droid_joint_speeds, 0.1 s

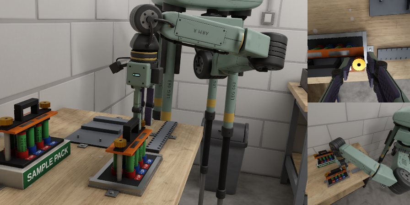R joints -12 103 79 93 76 99 33, 647 -309 909, 0 0 -100, -89 45 0, 33. Torso joints 580. Base. Camera 1444 -400 1165, -96 15 -25, 14 99 6

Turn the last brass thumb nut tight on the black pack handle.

[0.02, 0.08, -0.07, -0.08, -0.08, 0.08, 0.02, 0.73, 0.000, 0.000, 0.000, 0.00]
